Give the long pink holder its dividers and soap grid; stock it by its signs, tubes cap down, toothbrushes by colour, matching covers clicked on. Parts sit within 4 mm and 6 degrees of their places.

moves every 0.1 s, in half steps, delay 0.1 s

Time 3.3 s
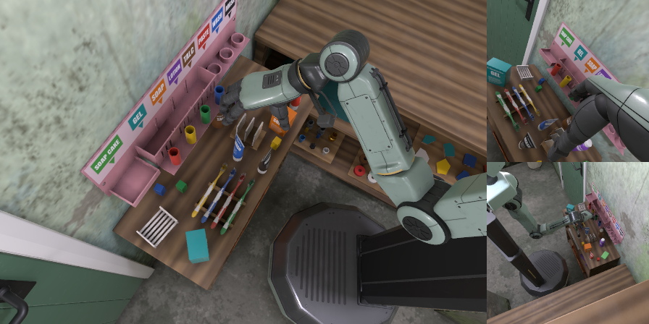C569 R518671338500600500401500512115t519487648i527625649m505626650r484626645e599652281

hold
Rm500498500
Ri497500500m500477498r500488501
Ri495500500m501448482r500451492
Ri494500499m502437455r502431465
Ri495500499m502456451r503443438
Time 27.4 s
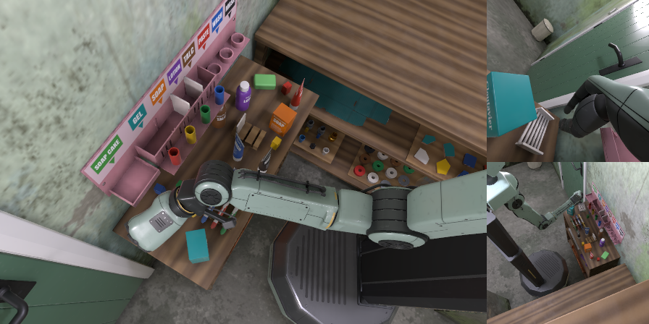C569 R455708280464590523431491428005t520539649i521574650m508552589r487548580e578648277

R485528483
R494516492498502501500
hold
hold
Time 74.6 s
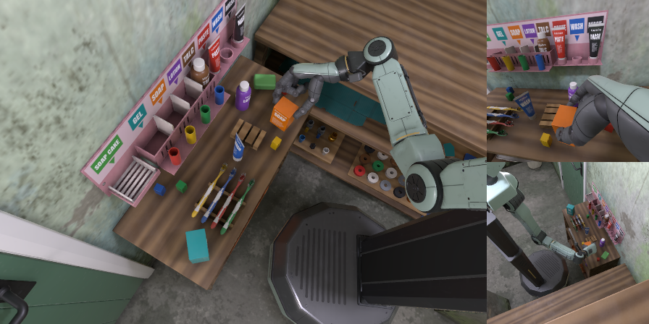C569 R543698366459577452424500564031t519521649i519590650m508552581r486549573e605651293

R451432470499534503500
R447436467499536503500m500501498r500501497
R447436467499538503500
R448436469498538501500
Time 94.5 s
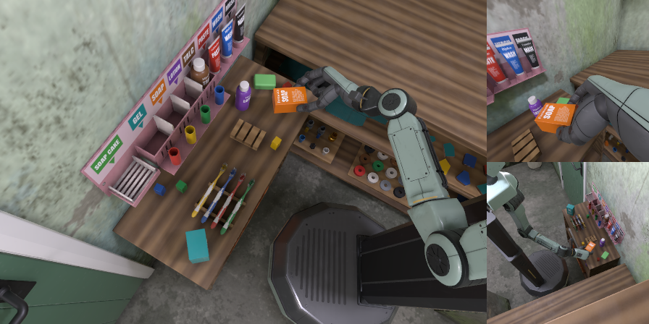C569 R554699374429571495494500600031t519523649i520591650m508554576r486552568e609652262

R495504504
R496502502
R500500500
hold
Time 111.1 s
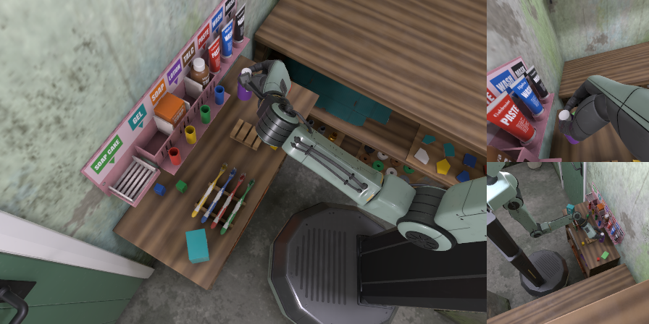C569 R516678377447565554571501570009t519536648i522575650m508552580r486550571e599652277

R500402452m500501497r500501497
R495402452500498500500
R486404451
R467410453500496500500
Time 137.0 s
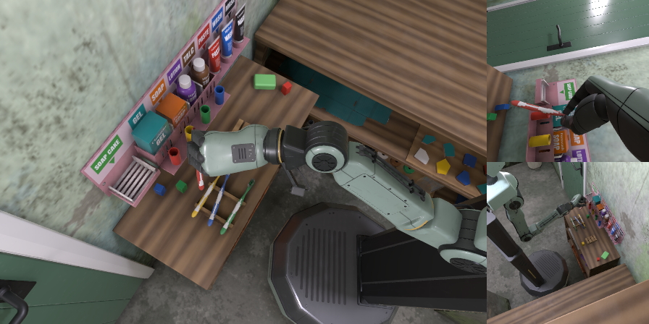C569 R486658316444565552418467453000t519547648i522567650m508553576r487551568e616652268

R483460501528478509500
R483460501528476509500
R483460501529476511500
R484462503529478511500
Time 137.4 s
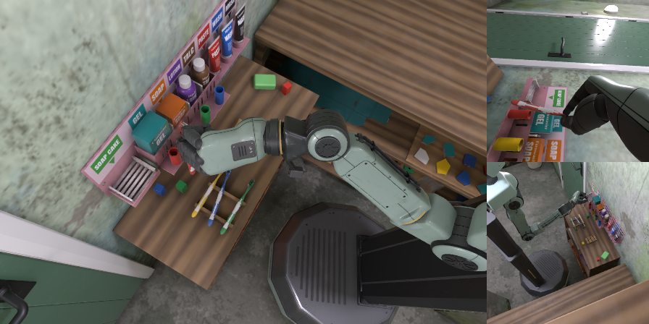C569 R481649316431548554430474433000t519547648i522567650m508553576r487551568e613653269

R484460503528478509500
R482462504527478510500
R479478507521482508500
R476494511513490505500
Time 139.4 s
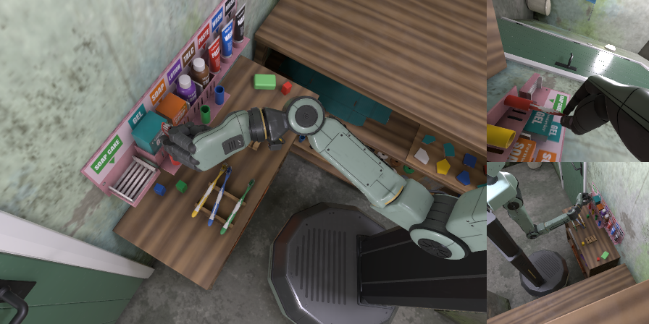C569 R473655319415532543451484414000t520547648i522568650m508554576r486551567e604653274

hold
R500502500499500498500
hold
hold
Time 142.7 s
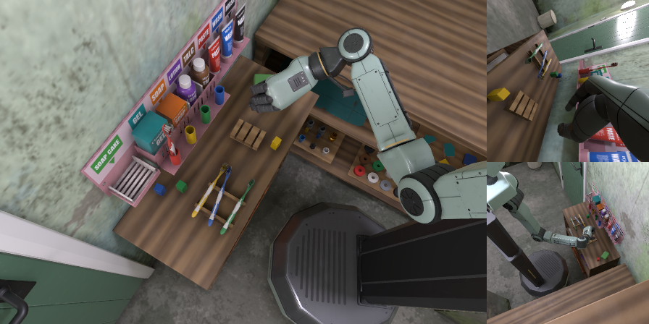C569 R525690367452581534431490428018t519530649i520582650m508552589r487549579e600650292

R558544572487508477500
R555542571487506477500
R555542571487506477500
R554542570489506476500
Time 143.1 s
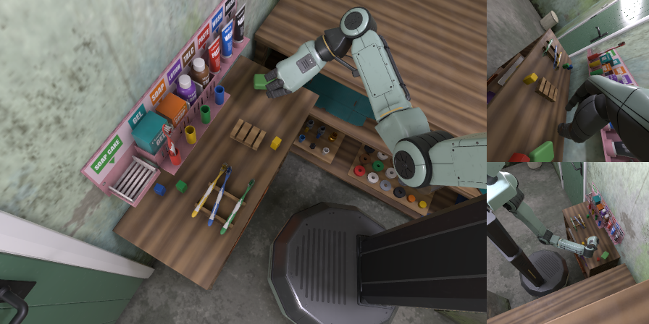C569 R538700382467591527427494432018t519530649i520582650m508552589r487549579e598646308

R546536556491506480500
R535526541493506485500
R521514526
R510506513500500496500
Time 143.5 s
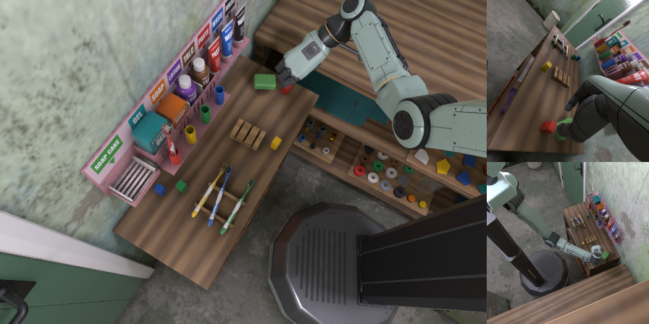C569 R550709396482596520423499436018t519530649i520582650m508552589r487549579e597637325

hold
R500500500
hold
hold
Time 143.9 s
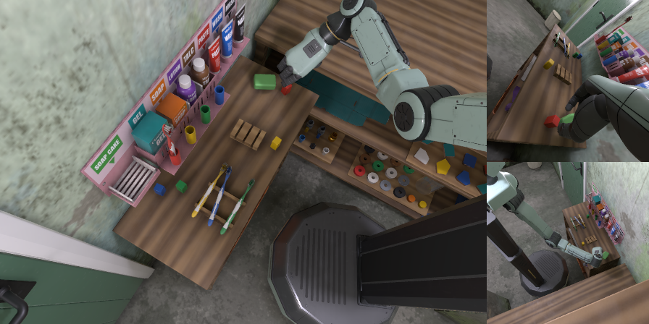C569 R551710397483596520423500436018t519530649i520582650m508552589r487549579e597637326

R498524501
R497546503
R496546506
R498536505t500503500i500499500
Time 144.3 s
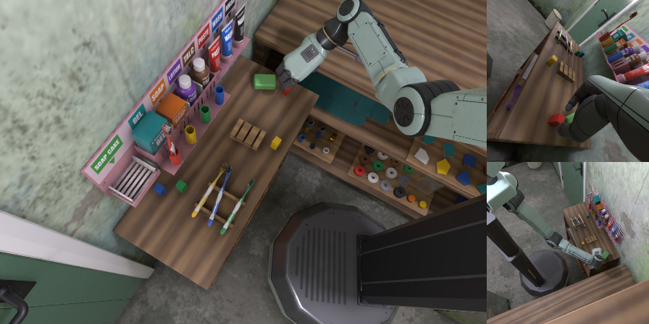C569 R550716397483597520423500436018t519530649i520582650m508552589r487549579e597635328

R499522503t500506500i500495500
R500510500
R500504500t500505500i500495500
R500504500t500504500i500495500
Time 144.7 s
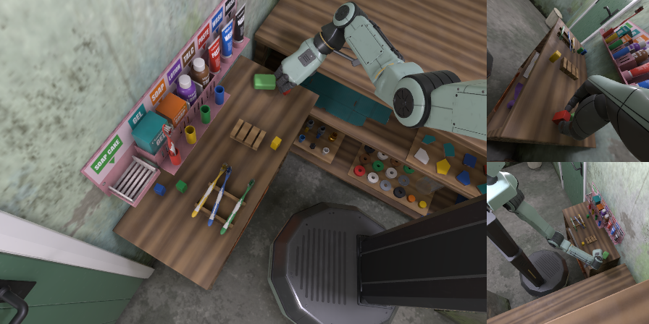C569 R550721398483597520423500436011t519535649i520578650m508552589r487549579e596633331

Rt500504500i500495500
Rt501500500i500499500
Rt501506498i501493498m500500499r500500499
Rt501512496i502487496m500500496r500500496
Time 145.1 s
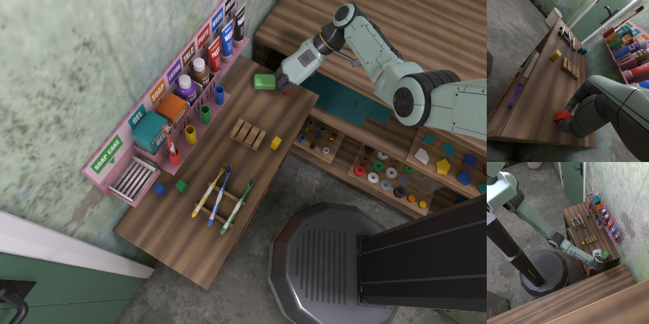C569 R550721398483596520423500436008t519537649i521576651m508552589r487549579e596633332

Rt502516495i503484495
Rm500500496r500500496
R500484500t501516496i502484495m500500496r500500497
R500456500i502484495m500500496r500500497
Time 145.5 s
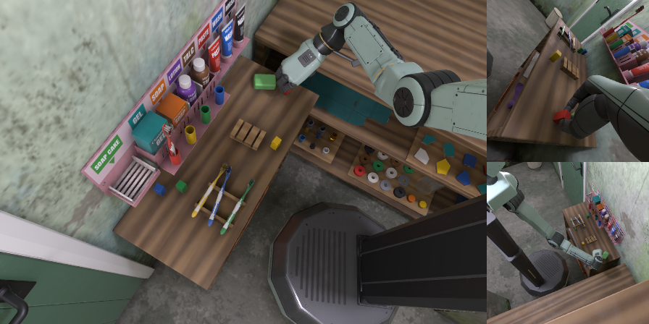C569 R550721398483597520423500436006t520539648i522575650m508553585r487549574e596633332

R492440493500502500500m500500496r500501497
R482438480500508500500
R473442471500512500500t502516495m500500496r500501497
R464444461500516500500
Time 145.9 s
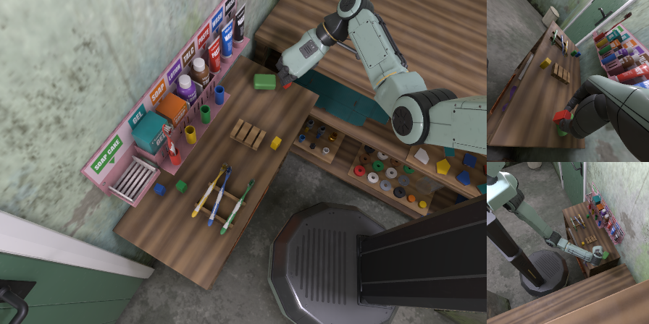C569 R547706394485596522420501440006t519539648i521574650m508553579r487550570e596639321

R457446456498518501500m500501497r500501497
R452444449498522501500
R448438445498524501500
R446436441498524501500
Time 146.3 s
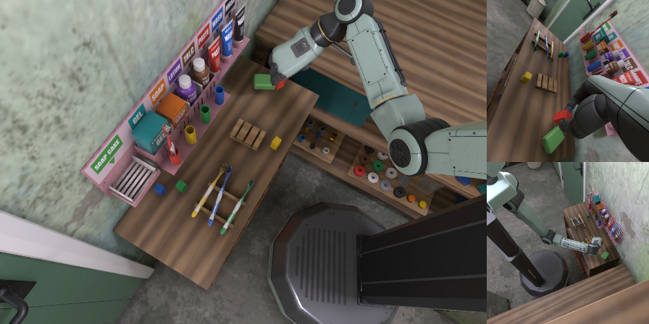C569 R538695385488596523413501452006t519539648i521575650m508554576r487551568e596644311

R444434440500526500500
R444434440500526500500
R444436440499524503500
R444436442499524503500
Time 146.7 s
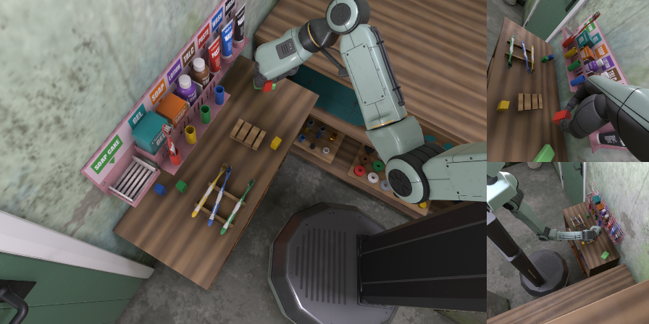C569 R526680372493596525405501469006t519539648i521575650m508554576r487551567e595648300

R444436442498526501500
R444438440498526501500
R444438440500526500500
R444440440500526500500
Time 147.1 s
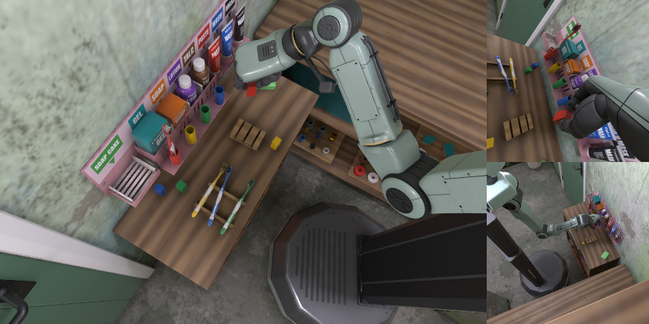C569 R513664358499597526400501492006t519539648i521575650m508554576r487551567e591649292

R441442439501526502500
R440444437499526503500t503515495m500500499r500501500
R440446437498528501500
R440446437500528500500
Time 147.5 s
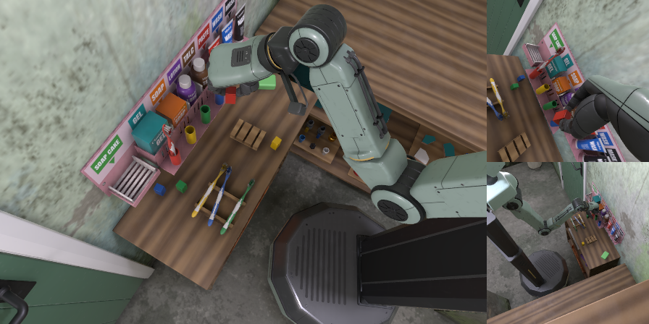C569 R501653346503597526400500510006t519539648i521575650m508554576r487551567e586649290

R439446436500526500500
R439446436498526501500
R440446437498528501500
R440448437500528500500
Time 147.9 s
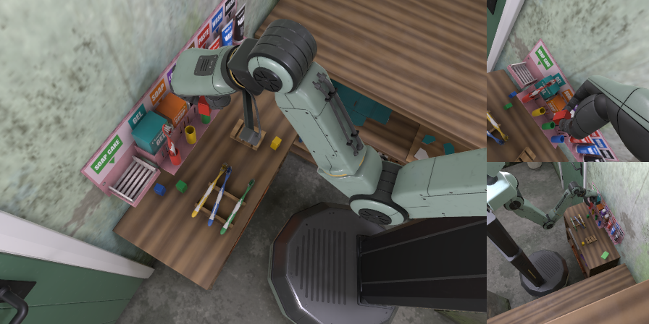C569 R488641331508597524405500531006t520539648i521575650m508554575r487552567e572645288

R440446437500528500500
R443456447500524500500
R451478470500514500500
R466496489500508500500
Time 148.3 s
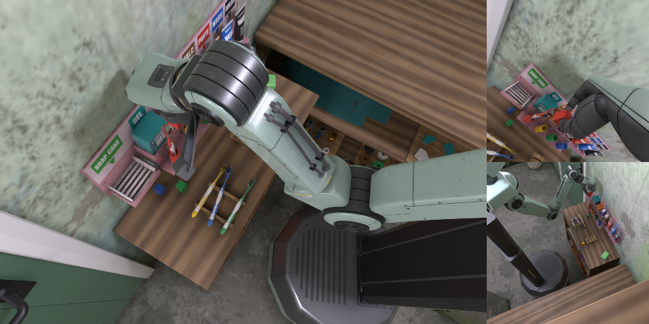C569 R475631319513597523413500549006t520539648i521575650m508554575r487552567e556638284

R483504501
R494504505
hold
R500502500
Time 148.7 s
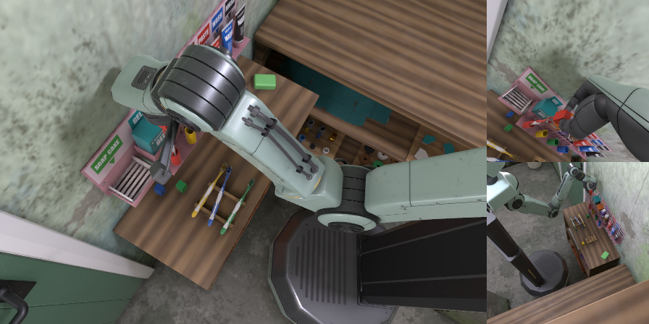C569 R472632319514597522414500551006t520539648i521575650m508554575r487552567e552636283

hold
R500500500
R500502500501502502500
R502506499504506505500
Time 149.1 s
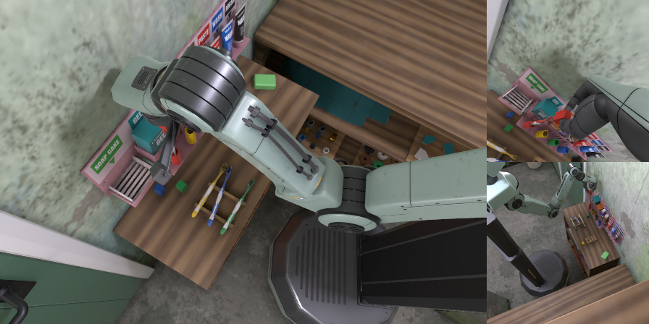C569 R472632319513597522414500551006t520539648i521575650m508554575r487552567e552636283

R503508497506506504500
R501510497
R500512500
R501512502
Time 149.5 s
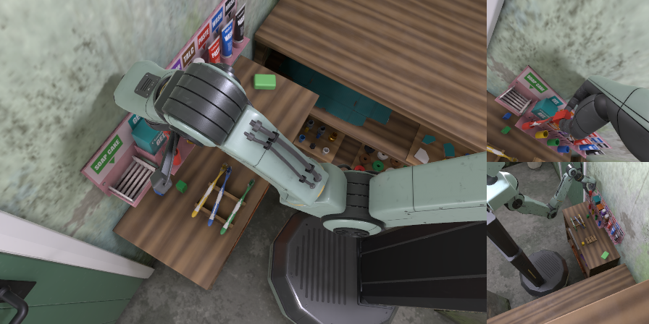C569 R472634318512596525416497554006t520539648i521575650m508554575r487552567e554637281

R501512502
R500514500
R499512498
hold
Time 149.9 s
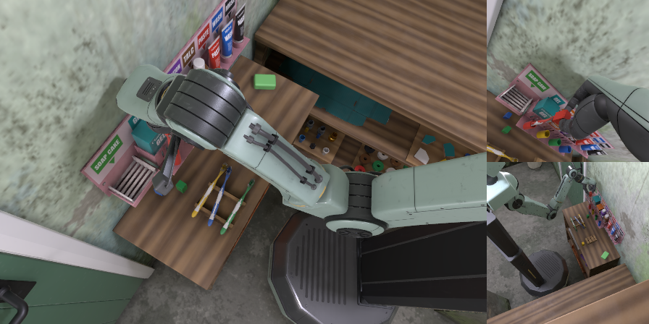C569 R472637319512596525416497554006t520539648i521575650m508554575r487552567e556638281

R500502500
hold
hold
R503512501
R503522501500498500500
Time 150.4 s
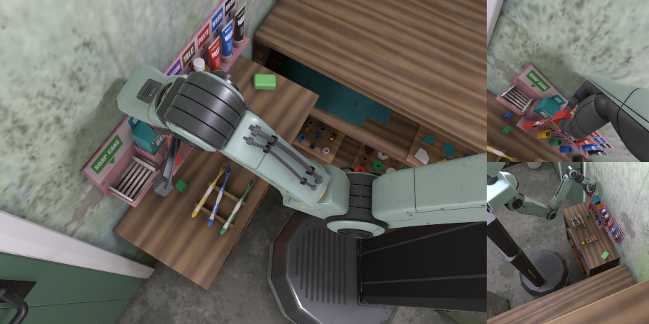C569 R472637319512596524416497554006t520539648i521575650m508554575r487552567e557639281

R501526502
R501522502
R500518500
R500512500
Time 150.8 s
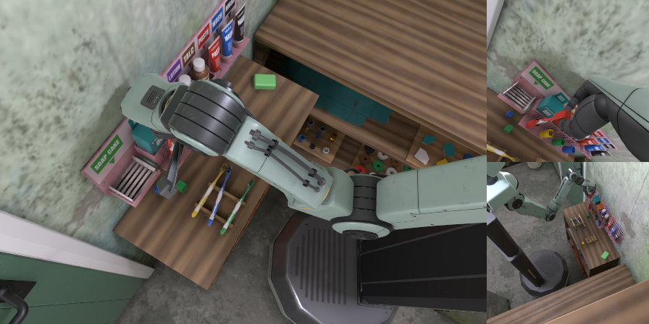C569 R472642319512596525415497553006t520539648i521575650m508554575r487552567e560640281

R500508500
R500506500
R500494500
R500482500
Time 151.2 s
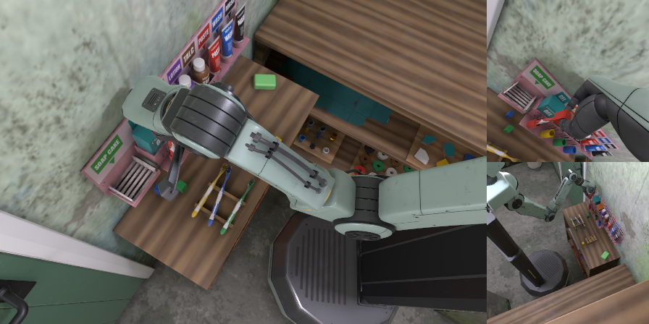C569 R472643319512596525415497553006t519539648i521575650m508554575r487552567e560641280

R500484500
R500492500
hold
hold
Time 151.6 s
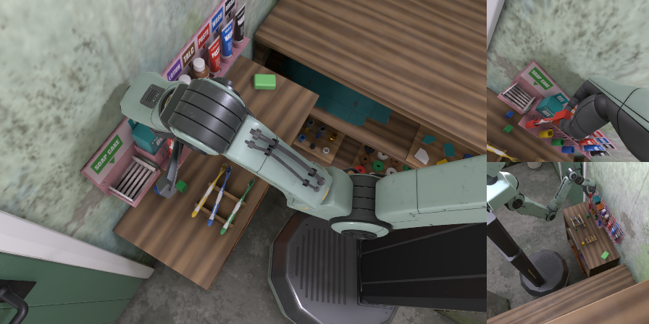C569 R472641319512596525415497553006t520539648i521575650m508554575r487552567e559640281

hold
R500508500502496499500
R502516499503496501500
R502514499501498502500
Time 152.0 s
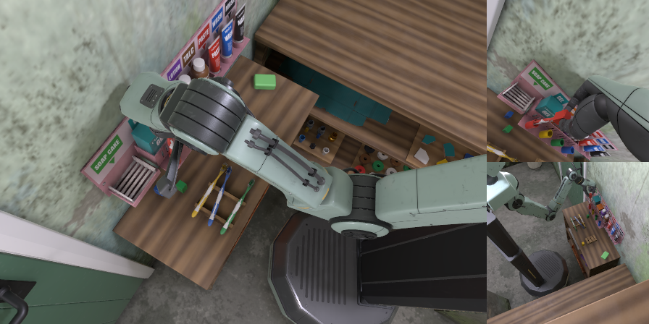C569 R472641319512596525415497552006t520539648i521575650m508554575r487552567e559640281

R500506500t502511497i502488496
Rt501504499i501496499
Rt500499500i500501500
hold
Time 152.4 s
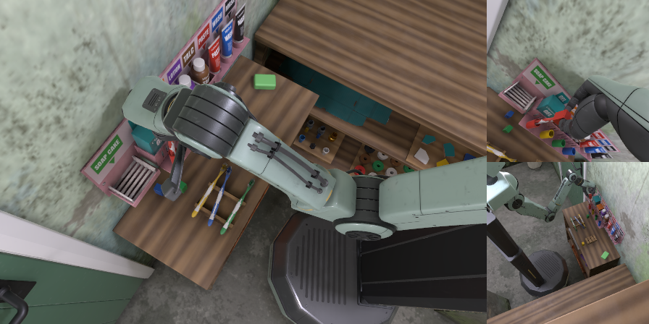C569 R472643319511596526414496551007t520538648i521575650m508554575r487552567e561641280

Rt500499500
Ri499501500
Rt500497500i499503500
Rt500494500i499505500m500499503r500499503
Rt500495500m500499505r500499506
Rm500497507r500499506
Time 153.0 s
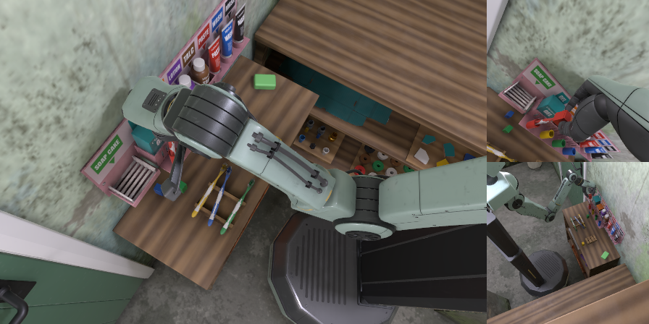C569 R472643319511596526414496551015t519533648i520580650m508553577r487551569e561641280

R500496500m500500508r500499506
R498474496r500499506
R502456499502498499500t500498501i500501500m500500503r500498505
R523478525505494496500t500495501i499504500m500500503r500499503
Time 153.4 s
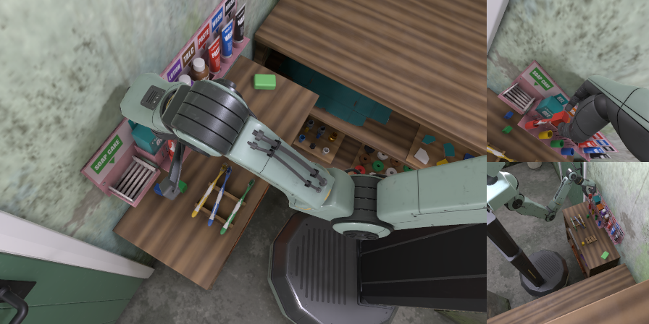C569 R472639318511596526414496551017t519531648i520582650m508552586r487549578e560640280

R546510556506490493500t500492500i499507499
R559534574507488492500t500490500i499510500m500501502
R563544579508488494500t500489500i500511500m500501502
R562548577508488494500t500489500i500511500
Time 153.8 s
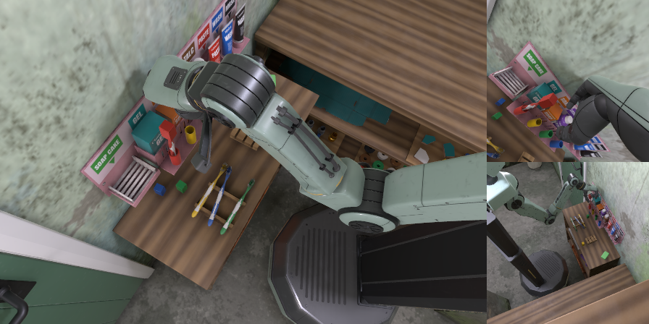C569 R484644334513594532410498543034t519520649i519593650m508553589r487549580e568644285

R559548574509488491500t500489500i500510500
R559550574509488491500t500489500i500510500
R559552574508490494500i500507500
R556558573509492496500
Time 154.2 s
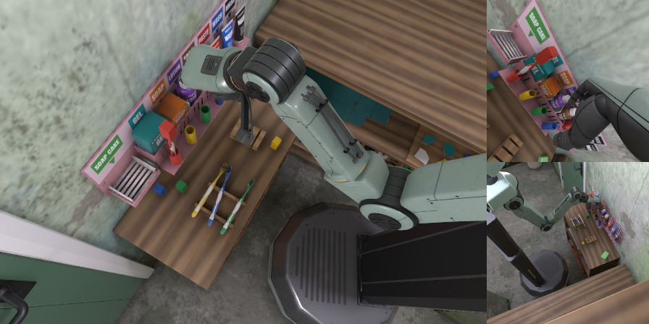C569 R496653348515591539406500535053t519507649i519605650m508553590r487549580e578647287

R553562572509494496500
R552566569509494496500
R548570566507496497500
R545574563507498497500
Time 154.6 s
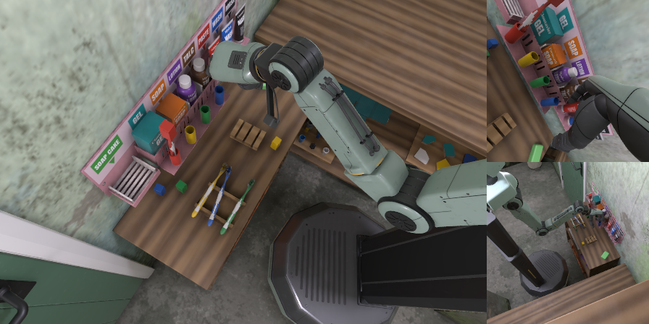C569 R509669367516588545405502530056t519505649i519607650m508553590r487549580e591650286

R543578564508500498500
R540578563506500499500
R539580561506500499500
R539580561506500499500
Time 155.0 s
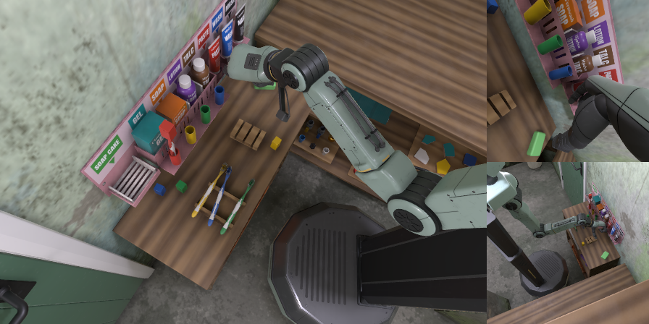C569 R517684379517586548405502530056t519505649i519607650m508553590r487549580e595651285

R541580560506500499500
R539580561507500501500
R539578559507500501500
R532564549506500499500
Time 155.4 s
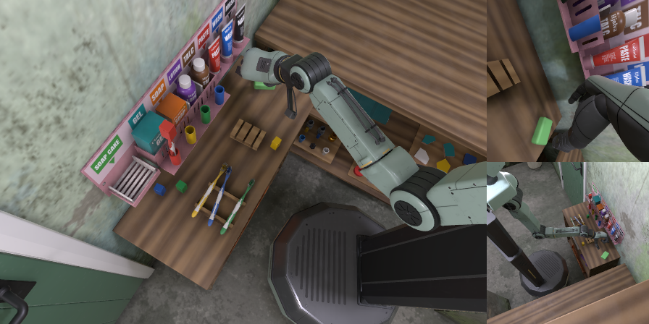C569 R526702393517584552405501530056t519505649i519607650m508553590r487549580e596651287

R524546537
R513528523504500498500
R505514511
R502504504
